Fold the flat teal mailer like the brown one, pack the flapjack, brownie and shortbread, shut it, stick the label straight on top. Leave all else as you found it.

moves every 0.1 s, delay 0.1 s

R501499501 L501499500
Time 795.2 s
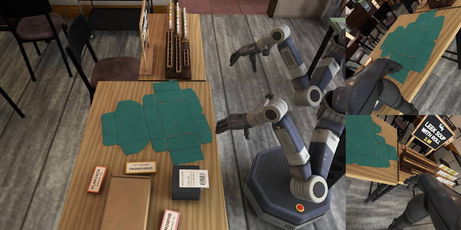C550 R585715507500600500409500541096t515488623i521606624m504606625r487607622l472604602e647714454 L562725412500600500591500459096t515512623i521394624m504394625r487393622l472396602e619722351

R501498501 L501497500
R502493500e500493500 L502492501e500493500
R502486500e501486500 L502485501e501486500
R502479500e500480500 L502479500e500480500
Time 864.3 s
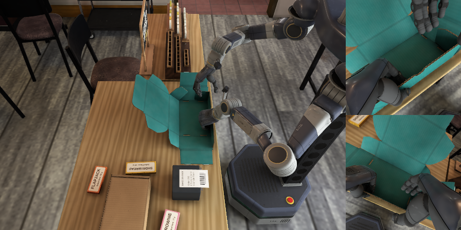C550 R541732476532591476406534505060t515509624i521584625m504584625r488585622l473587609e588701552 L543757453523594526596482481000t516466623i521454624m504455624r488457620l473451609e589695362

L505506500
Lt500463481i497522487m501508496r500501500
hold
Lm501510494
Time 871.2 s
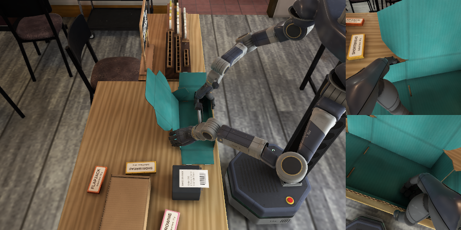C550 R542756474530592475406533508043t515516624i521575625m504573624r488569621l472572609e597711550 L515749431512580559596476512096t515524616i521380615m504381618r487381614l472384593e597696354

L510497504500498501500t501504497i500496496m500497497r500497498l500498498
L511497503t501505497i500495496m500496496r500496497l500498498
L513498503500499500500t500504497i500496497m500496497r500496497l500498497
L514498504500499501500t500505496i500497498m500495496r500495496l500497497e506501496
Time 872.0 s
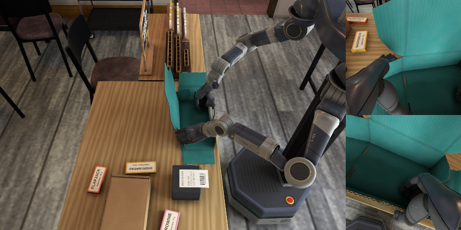C550 R542756474530592475406533508043t514516624i521575625m504573624r488569621l472572609e597711550 L526747433507580560596479517096t515536607i521369606m504371609r487371606l470376585e605698351

L511505503499499505500l499497496
L506508502498500509500l500500501
L503508501498500510500i501503502
L502509501498501510500t499499501i501503503
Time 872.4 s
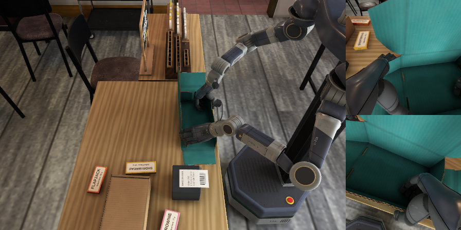C550 R542756474530592475406533508043t514516624i521575625m504573624r488569621l472572609e597711550 L529749434500581559597487518096t516537605i520367604m504369608r487369604l469373581e609703351

L502510501498501507500i501504503
Lt493498503i501504504
Lt492497503
Lt491497503i501504503
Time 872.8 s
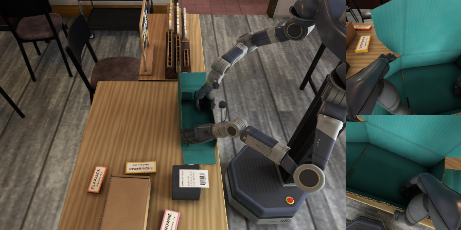C550 R542756474530592475406533508043t514516624i521575625m504573624r488569621l472572609e597711550 L530749434495581559598493517096t523538604i521368606m504369608r487369604l469375583e612705351

Lt490497503i501505503
Lt489497503
Lt488496503
Rt501501500 Lt486496503i501504503
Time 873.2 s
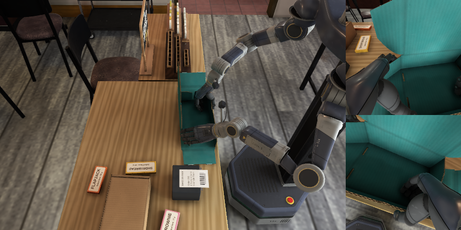C550 R542756474530592475406533508043t514516624i521575625m504573624r488569621l472572609e596711550 L530749434496581559598493517096t523538605i521370606m504369608r487369604l469375583e612705351

R501496500t501500500i500501500m500503501r500502501l500501501 Lt485496503
R503488500t501497500i500505500m500507501r499509501l500506501 L499509501t484495503i501505503
R503475500500500499500t500493500i500509500m500510501r500514500l500514500 Lt483495503
R503462501t500493500i500509500m500509500r500513500l501511500e487485504 Lt482494503
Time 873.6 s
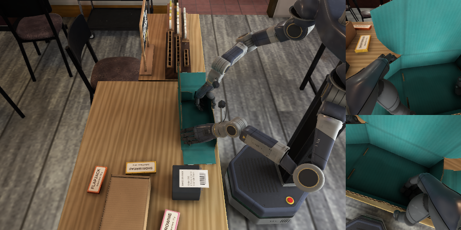C550 R543754474531592475406533508046t515515624i521576625m504576625r488572622l472574610e596711550 L530749434496581559598492517096t520538605i521370607m504369608r487369604l469375583e612705351

R502454502500499500500e484480505 Lt482494503i501504503
R501454503500497501500l500503500e484480505 Lt483494504
R500461507500494502500m500501500e489481507
R498470513501489503500e497485510 Lt487494504
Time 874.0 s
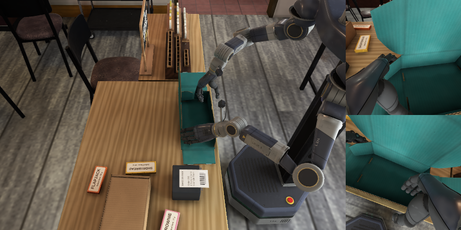C550 R544734475531592476406533505061t515509624i521585625m504585625r488585622l473587610e589701553 L530749434496581558598492517096t515537605i521370607m504369608r487369604l469375583e612705351

R496478517501486504500e504489513
R496483519501484505500e508491516 L499510500
R496484521501482506500e510492517 L499510500498500505500
R496485521500482506500e512493516 Li501503503
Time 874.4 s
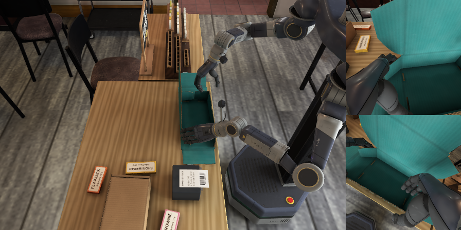C550 R542724483528595484405526484062t515508624i521585625m504585625r488585622l472588610e592697559 L530749434496581558598492517096t514537606i521371607m504369608r487369604l469375583e612705351

R497485521501482506500 Lt488494504
R497485520501482507500
R496486520501482507500
R496486521501482506500 Li501503502
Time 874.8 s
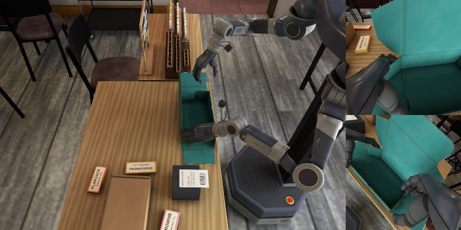C550 R540717492522597492411517459062t515508624i521585625m504585625r488585622l472588610e597694565 L530749434496581558598493517096t514537606i521370608m504369608r487369604l469375583e612705351

R496486521501483506500
R496487521501483506500
R495493522500482505500 Lt489494504i500503501
R495500523499482505500
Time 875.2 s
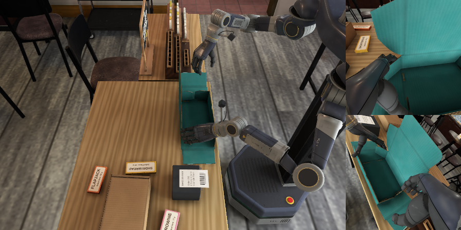C550 R538712502514599498424509436062t515508624i521585625m504585625r488585622l472587610e601693569 L530749434496581558598493517096t514537606i521370608m504369608r487369604l469375583e612705351

R494507524498483505500
R492511525497482504500e510505503
R492514526497482504500 Lt489493504
R492514526498482505500 Li501503502
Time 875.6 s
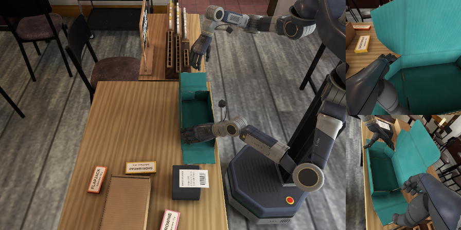C550 R535714511508600498440503420062t515508624i521585625m504585625r488585622l472587610e605695569 L530749434496581558598492517096t514537606i521370607m504369608r487369604l469375583e612704351

R492514525498481505500
R492514525497481504500 Lt489493504
R492514524497482504500
R493513523498484504500
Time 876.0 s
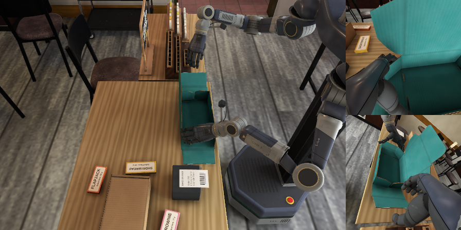C550 R531721524502600494468495405062t515508624i521585625m504585625r488585622l472587610e605696568 L530749434496581558598493517096t515537606i521371607m504369608r487369604l469375583e612704351

R494510519498487503500 Lt489493505
R496507513499490502500
R498504507500495502500 Lt490493505
R499501503500498501500
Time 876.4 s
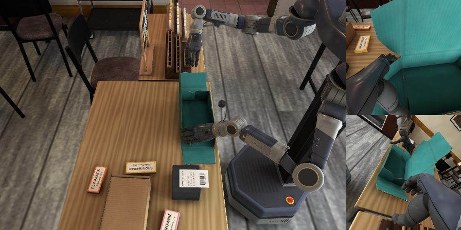C550 R529725531499600491486491401062t515508624i521585625m504585625r488585622l472587610e602695568 L530749434496581558598492517096t515537606i521371607m504369608r487369604l469375583e612704351

Li501502502
hold
hold
hold
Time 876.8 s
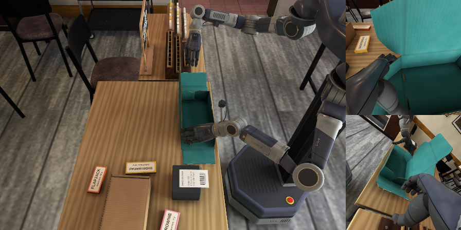C550 R528725531499600491487491401062t515508624i521585625m504585625r488585622l472587610e602695568 L530749434496581558598493517096t515537606i521370607m504369608r487369604l469375583e612704351

R500501499
R499502500 Lt490492505
Li501503501
hold
hold
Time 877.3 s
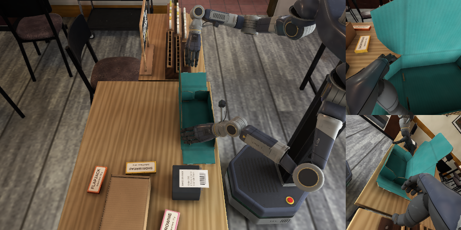C550 R528726531499600491487491401062t515508624i521585625m504585625r488585622l472587610e602695567 L530749434496581558598493517096t515537606i521370607m504369608r487369604l469375583e612704351

R500511505499501500500e503502501
R501524510497501500500e506507499
R501532514495501501500e507512496
R501533514495500501500 Li501502502
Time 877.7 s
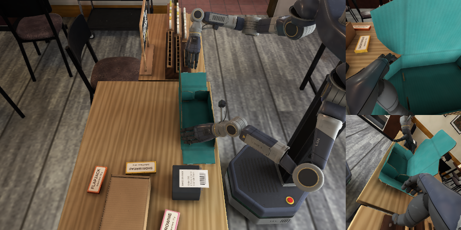C550 R528734535498599487486487402062t515508624i521585625m504585625r488585622l472587610e604698567 L530749434496581558598493517096t515537606i521371607m504369608r487369604l469375583e612704351

R501524504496499501500
R501511491498498500500
R500497478499497500500
R499488468500496500500
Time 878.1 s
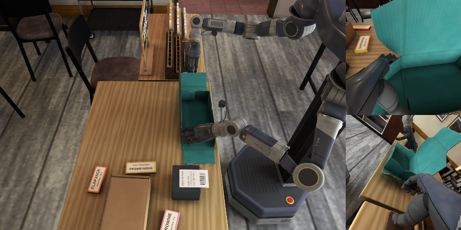C550 R529740532498598482489482402061t515508624i521585625m504584625r488585622l472587610e604701564 L530749434496581558598493517096t515537606i521370607m504369608r487369604l469375583e612704351

R499485463500496500500e492499497
R500485462500496500500
R500488461501496500500m500503501
R500493460501497500500
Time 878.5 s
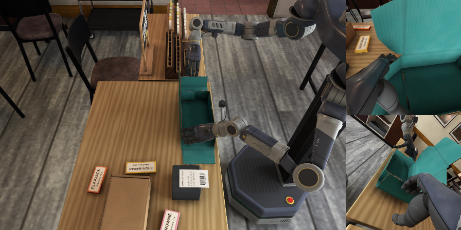C550 R528733516499598483494482402062t515508624i521585625m504585625r488585622l472587610e600701562 L530749434496581558598493517096t515537606i521370607m504369608r487369604l469375583e612705351

R501498460
R502504461e493504491
R501512467499500499500 Li500503502
R501518474497500500500m501499500
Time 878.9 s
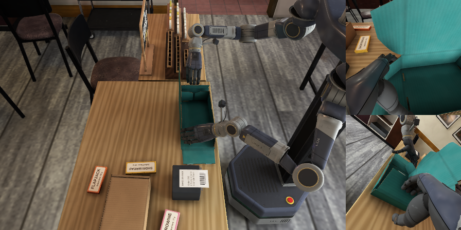C550 R529735500499598482496482402062t515508624i521585625m504587626r488585622l472587610e597704558 L530749434496581558598493517096t515537606i521370607m504369608r487369604l469375583e612705351

R501521480 Lt490491505i500503502
R501521484502500500500m500499499
R500520485508499500500
R500518485513499500500 Lt490491506
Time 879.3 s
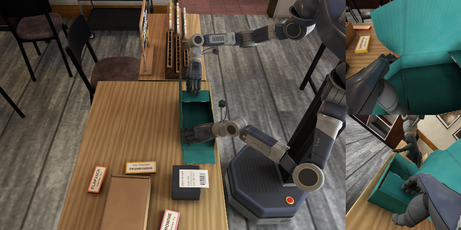C550 R529744492499599485496485401061t515508624i521585625m504584624r488585622l472587610e597707554 L530749434496581558598493517096t515537605i521370607m504369608r487369604l469375583e612705351

R500515489515500499500m500502501
R500511494513501499500e487490499
R500506498508500500500 Li501503502
hold
